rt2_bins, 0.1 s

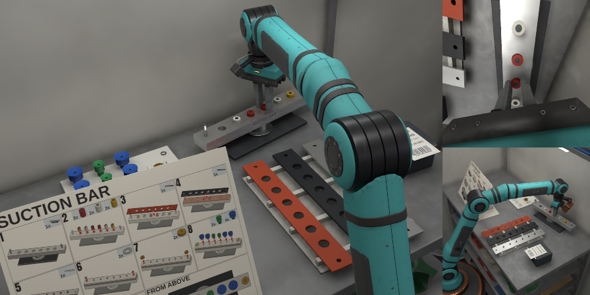R 793 -349 85, -5 -2 -100, 97 22 -5, 19. Base. Camera -109 515 849, 64 -50 -59, -64 -76 -4

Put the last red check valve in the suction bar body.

0 128 128 128 128 128 128 184 128 128 128
